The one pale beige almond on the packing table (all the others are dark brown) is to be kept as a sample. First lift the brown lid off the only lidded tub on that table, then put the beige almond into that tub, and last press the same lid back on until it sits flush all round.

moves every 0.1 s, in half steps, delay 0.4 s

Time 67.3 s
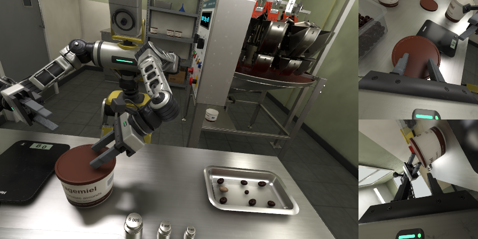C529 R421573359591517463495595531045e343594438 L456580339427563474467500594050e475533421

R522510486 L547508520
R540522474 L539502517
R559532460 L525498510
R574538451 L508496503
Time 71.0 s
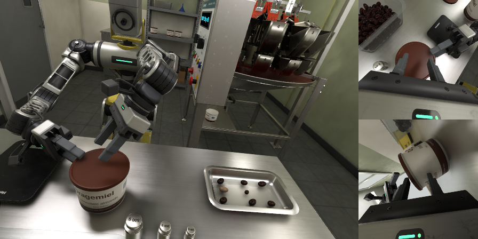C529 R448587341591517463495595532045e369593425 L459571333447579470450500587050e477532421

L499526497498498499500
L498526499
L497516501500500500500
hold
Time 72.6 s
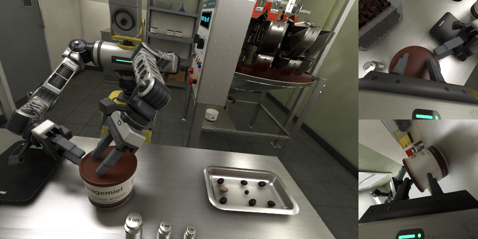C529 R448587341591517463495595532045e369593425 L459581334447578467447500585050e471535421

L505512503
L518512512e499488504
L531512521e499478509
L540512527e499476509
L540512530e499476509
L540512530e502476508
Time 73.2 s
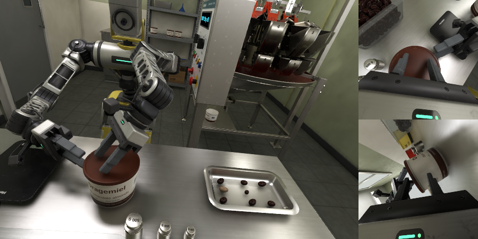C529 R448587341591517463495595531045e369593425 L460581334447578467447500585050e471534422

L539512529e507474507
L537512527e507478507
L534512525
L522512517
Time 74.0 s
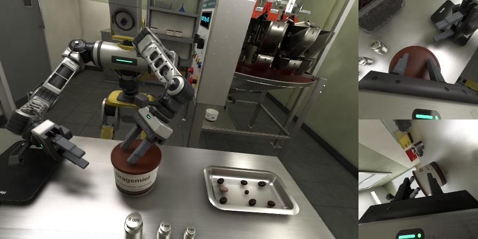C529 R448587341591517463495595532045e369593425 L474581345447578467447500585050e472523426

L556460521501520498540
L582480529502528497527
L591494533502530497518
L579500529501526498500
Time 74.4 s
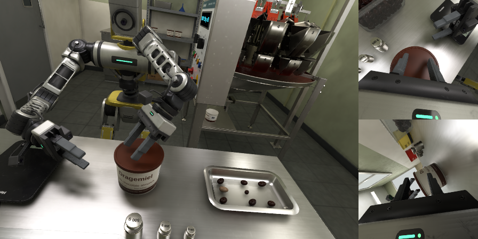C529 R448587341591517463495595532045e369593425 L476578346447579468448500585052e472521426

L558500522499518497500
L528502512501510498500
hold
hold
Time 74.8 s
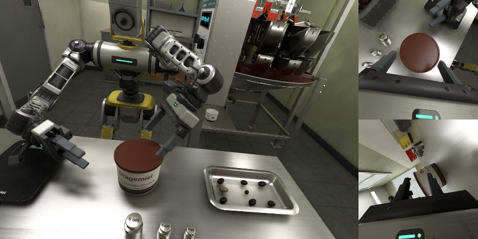C529 R448587341591517463495595532045e369593425 L492572352444580479465500594110e485520424

hold
L497518501
R503502499 L496540499
R522516500 L491560499
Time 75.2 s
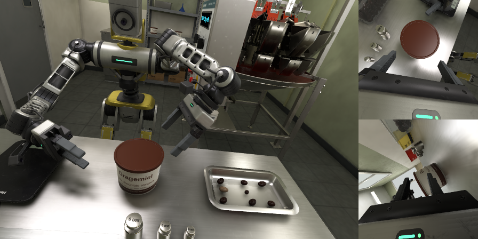C529 R448587341591517463495595532045e369593425 L500572355443581485473500596110e491521423

R547528503 L488570497500500500497
R565534503 L481562497
R569532501 L473544494500500500497
R558520500 L471526493
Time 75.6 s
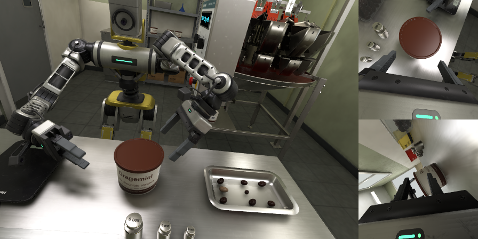C529 R449587341591517462495595532045e369593425 L499578355443581484473500596110e490522422

R543508500 L476514493
R528500502 L479506495
R515498503 L483502496498500499495
R514498505 L481500497
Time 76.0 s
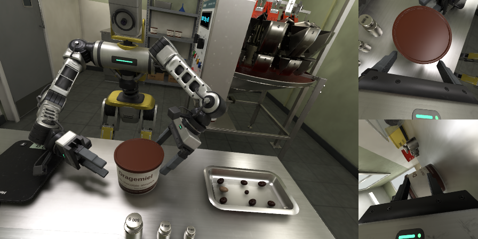C529 R462594341591517463495595532045e378595425 L494590354443581485473499596104e487528420

R522498507 L477502494
R527498511 L476504493
R530498513501496498505 L471506493501502503496
R530496513
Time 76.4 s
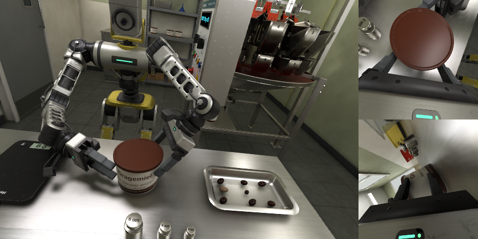C529 R467595341591518462495595532045e382594424 L491591353444581483472500596102e484528420

R532498514501494498505 L471510493
L471512493
R530494516499494497506 L470514494
R530494516 L468516493
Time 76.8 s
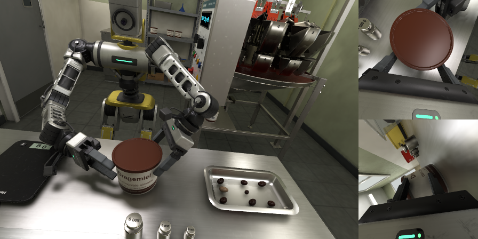C529 R467594341590518460495595532050e382594424 L491590352445582484472500596102e484528420

R532494517499492497504
R532492517 L468518493
R532494517502492497505 L467518492
R532492517 L467520492
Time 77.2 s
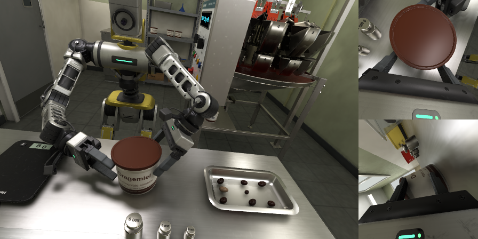C529 R467594340590519460495595531059e381594424 L491590352445582484472500596102e484528420

L465520491
R533496520 L465520491
hold
hold
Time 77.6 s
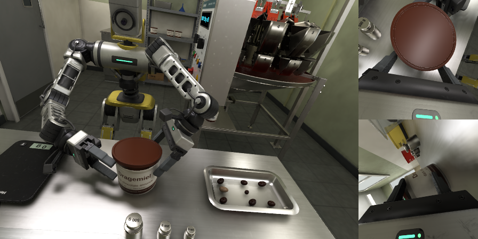C529 R467593340589519460493595530067e381593424 L491591352445582484472500596102e484528420

R528500516503494492489 L473514494
R520506513503494492479 L479508495499502504490
R515500510 L484504499
R509494508503494492500 L492500502499502502510
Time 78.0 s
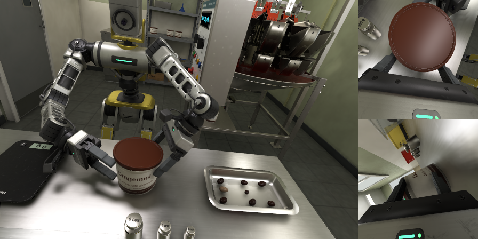C529 R467593340589520459493595530067e381593423 L491591352445582484472500596102e484529420

R506496506 L496498502499504502506
R496498499 L503500502501504503506
R476500493499498497500 L509500504
R466498494497496498495 L508500503
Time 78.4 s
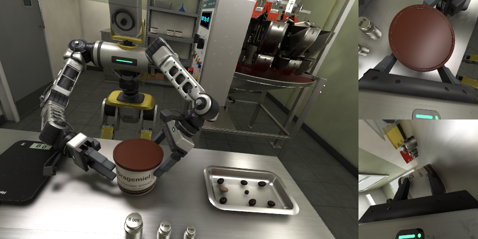C529 R467595341590519461493595531047e381594424 L491591352444582483472500596099e484529420

R472488505491488496500 L506500502
R485478519485480494495 L506500502
R493472524478474493500
R495470528477472492495 L502500501
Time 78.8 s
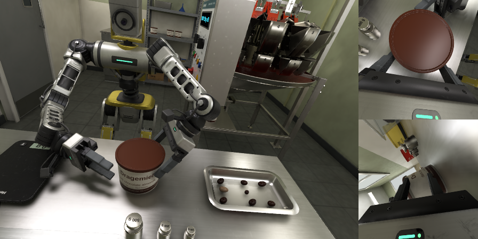C529 R464594341591517463495595531045e381594424 L491591353443581484473500596110e485529420

R494468530477472492500
R494470530477474492497
R496476524481478492500
R498486518488484497500
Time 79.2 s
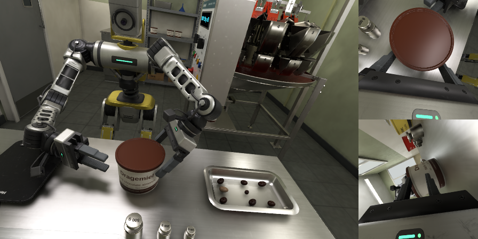C529 R461589344597509477496598517031e380594424 L492591353443581485473500596110e485529420

R499492509494492498500
hold
hold
hold
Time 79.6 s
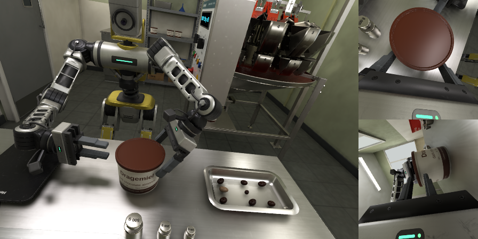C529 R460584350600500494500600502028e382591422 L492591353443581485473500596110e485529420

hold
hold
hold
L502502501
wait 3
R513500499
R526500501
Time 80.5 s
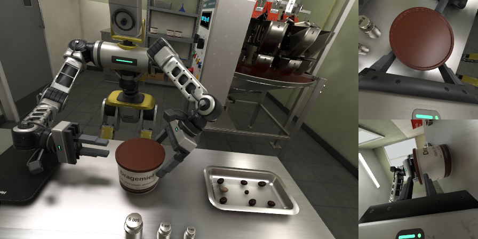C529 R460583351600500496500600500028e382590422 L493591353443581485473500596110e485529420

R529500500
R521500497
R511500498
R504500501
hold
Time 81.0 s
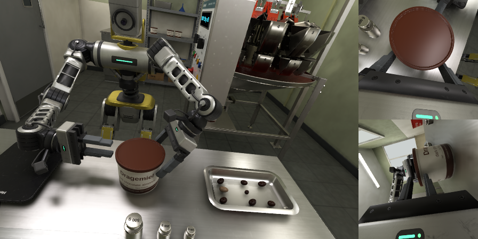C529 R463583351600500496500600500028e384589421 L493591353443581485473500596110e485529420

R500500500500500500479
hold
R500500500
hold
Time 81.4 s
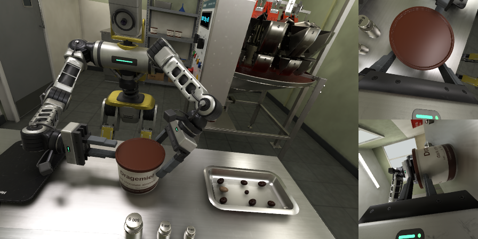C529 R465583351600500496500600500028e386588421 L493591353443581485473500596110e485529420

R500498500
R500490500500500500497
R500478500500500500504
R500474500
R500478500
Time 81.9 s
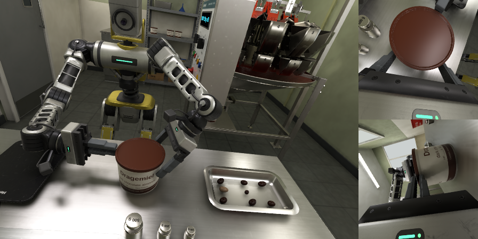C529 R465583351600500496500600500009e386588421 L493591353443581485473500596110e485529420

R500488500
hold
hold
hold
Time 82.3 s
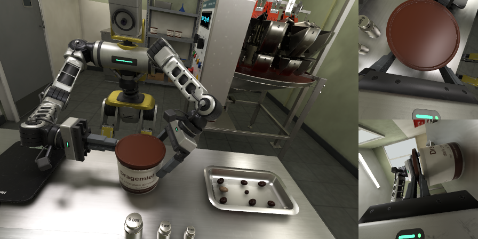C529 R465579351600500496500600500009e386587420 L493591353443581485473500596110e485529420

hold
R481500514e485522512 L523492506
R461498529 L543476512500500500493
R441498545 L541442511
R430498554 L527416506500496500489
R422498558 L528426502501486498500
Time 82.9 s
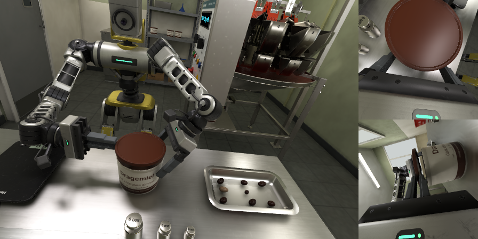C529 R465578351600500496500600500009e385587420 L493591353443581485473500596110e485529420

R424498559 L536456497502474497493
R425498558 L539486495504466498500
R429498556 L539504495504464498493e500488507
R441498545 L541512494505464496500e499492504
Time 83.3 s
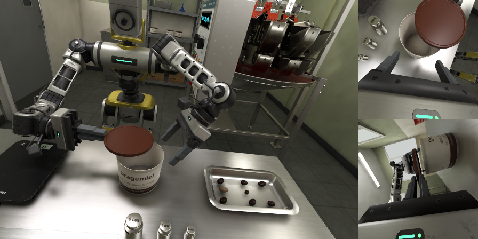C529 R454577360600500495500600500009e373597427 L500580355443581484472500596094e490523422

R459498532 L542514495505464496494
R479498517 L542516495505462496500
L541516496504462498493
L541514496502464497500
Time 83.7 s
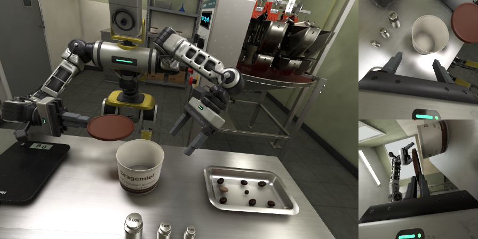C529 R437577372600500495500600500009e358603437 L509575355450582473451498587080e490519424

L542514495505464496493
L541514496505464496500
L543514498505464496493
L543512498505464496500
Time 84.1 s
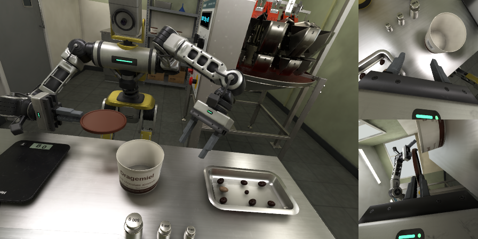C529 R432577377600500496500600500009e353604442 L518578353461584464428497570067e489519424

L544512496503464495493
L543514498502464497500
L542514499504464498493
L542512499505462496500
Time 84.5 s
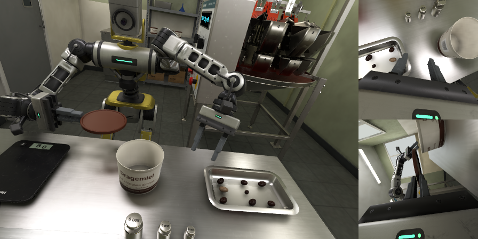C529 R432577377600500496500600500009e353604441 L527581353474587458412497547053e488521423

L540512498505464496497
L533510498502472497500
L524508500501480498500
L514504500501488498500
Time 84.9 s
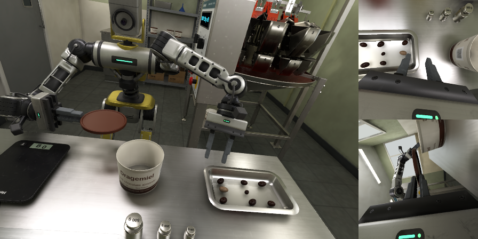C529 R432577377600500496500600500009e353604441 L537584352488588455402498521039e488523422

hold
hold
hold
L506518492500508500500
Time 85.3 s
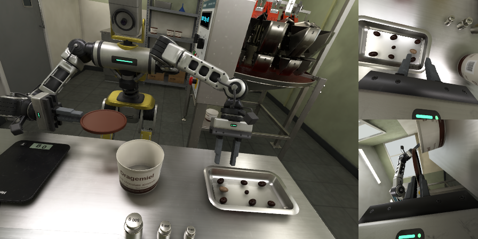C529 R432577377600500496500600500009e353604441 L544586352500590456400499499036e488526421

L512540482500516500500
L518558476500518500500
L520564475500518500500
L513558480500514500500
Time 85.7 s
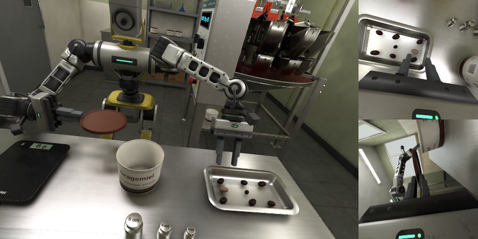C529 R432577377600500496500600500009e353604441 L545586352501590456400500498036e488527420

L505548489
L500536493
L499528494
R500500500 L499518497
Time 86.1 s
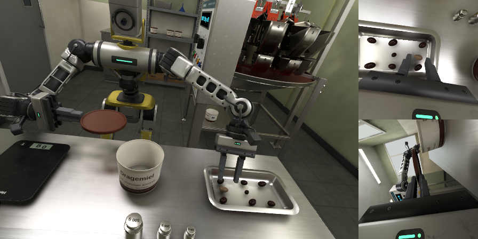C529 R432577377600500496500600500009e353604441 L549599347495590457401500511036e497534418

L500506500500502500500
hold
L500502500500500500500
hold
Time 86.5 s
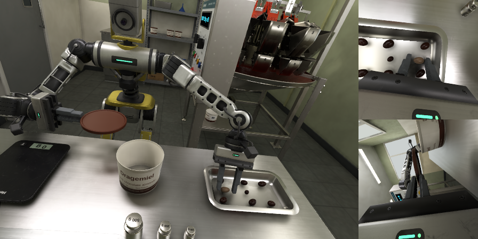C529 R432577377600500496500600500009e353604441 L549607345495590457401500512036e500540417

hold
L500502500500500500497
hold
L500502500500500500497
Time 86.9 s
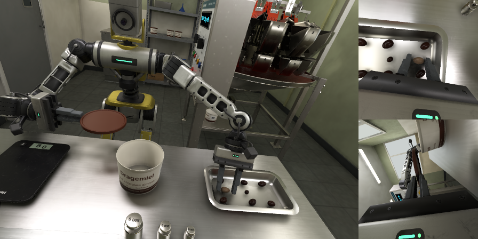C529 R432577377600500496500600500009e353604441 L549607345494590456401500513036e500540417

hold
L500502500500500500497
hold
L500502500500500500497
hold
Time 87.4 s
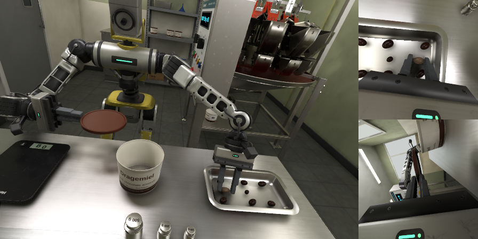C529 R432577377600500496500600500009e353604441 L549607345494590456401500513030e500540417

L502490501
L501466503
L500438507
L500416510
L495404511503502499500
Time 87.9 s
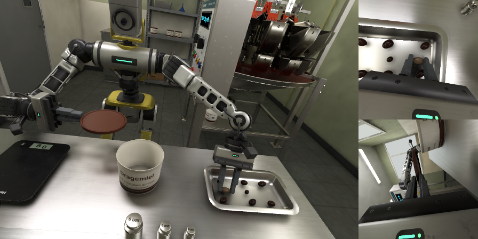C529 R432577377600500496500600500009e353604441 L549607345494590456401500513027e500540417

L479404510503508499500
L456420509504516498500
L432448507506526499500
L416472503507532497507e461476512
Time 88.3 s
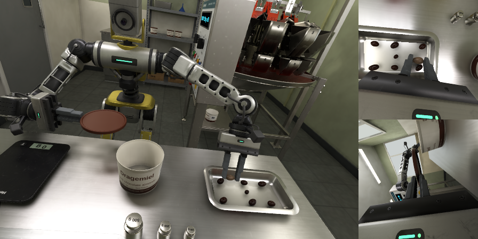C529 R432577377600500496500600500009e353604441 L549592347494590456401500513028e499534418

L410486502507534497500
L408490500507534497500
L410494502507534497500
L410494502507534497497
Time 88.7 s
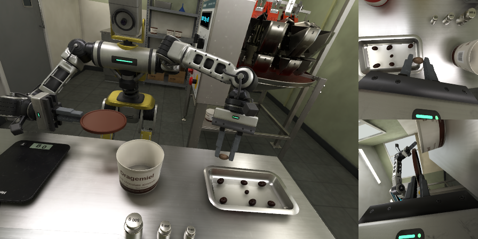C529 R432577377600500496500600500009e353604441 L537577349489591461404501528028e493525421

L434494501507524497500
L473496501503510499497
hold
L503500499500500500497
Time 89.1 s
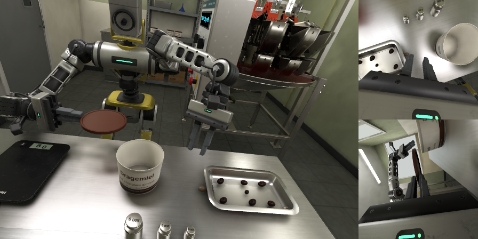C529 R432577377600500496500600500009e353604441 L517575349483593469414501552024e484523423

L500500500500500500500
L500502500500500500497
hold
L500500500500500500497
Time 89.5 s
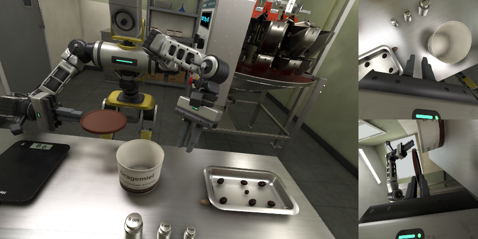C529 R432577377600500496500600500009e353604441 L511574349481594472419501558016e480523424

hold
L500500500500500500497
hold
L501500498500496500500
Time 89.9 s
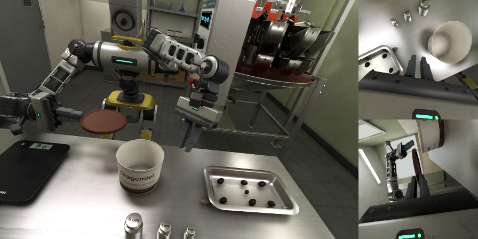C529 R432577377600500496500600500009e353604441 L511574349481594472419501558010e480523424

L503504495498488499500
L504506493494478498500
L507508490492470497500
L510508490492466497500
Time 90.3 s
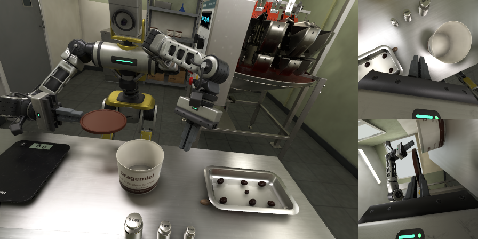C529 R432577377600500496500600500009e353604441 L511574349481594472418501558004e480523424

L511510488494466498500
L507508490494472498500
L503504495e497488508
L501502498500496500500e513472509
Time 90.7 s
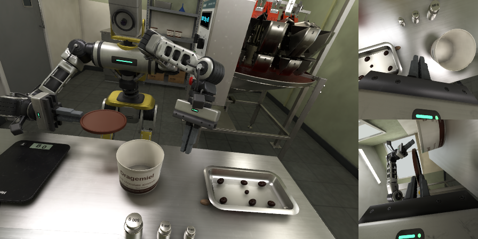C529 R432577377600500496500600500009e353604441 L513576347488593465409504542004e477523424

Le518470510
L500500500500500500504e515474510
L502502497497490498500e503484507
L507506493494476498503
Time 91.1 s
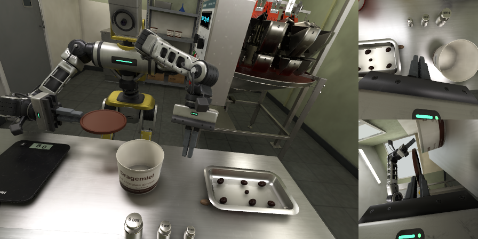C529 R432577377600500496500600500009e353605441 L514577346495592461404506527004e473524425

L507510490494468498500e483504503
L508510488492464497500e483506503
L507506493494474498500e492498504
Le507488504
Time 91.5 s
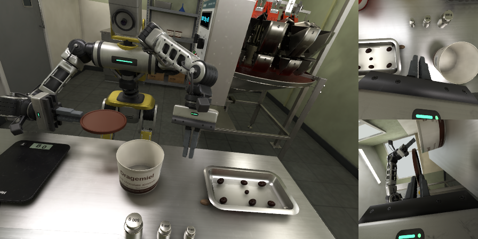C529 R432577377600500496500600500009e353604441 L514578345498591459402507521007e476518427

Le514484505
L502502497498492499503
L506506492494478498500
L504508493494476498500e488506499
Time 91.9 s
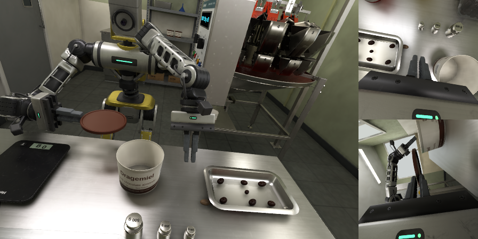C529 R432577377600500496500600500009e353605441 L516579343508590456400509500007e473519427

L504504498e503492502
Le515484503
L501502498500494500500
L504504493496480499504e494506498
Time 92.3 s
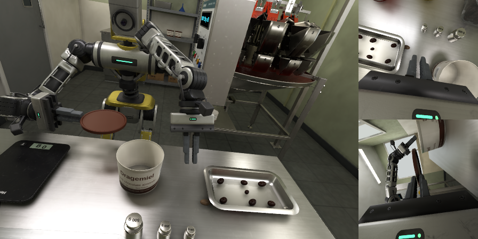C529 R432577377600500496500600500009e353605441 L517580342513588455401509489010e473518428

L506508492494476498500e492508497
L505504496497484498500e503498499
hold
L501500498500496500500e511492502
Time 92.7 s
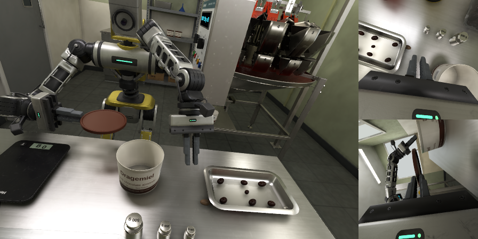C529 R432577377600500496500600500009e353604441 L517581342516588455402509482010e474517428

L503504495496484499500e497506498
L506508494494474498500
L504506498e495508497
Le513488502
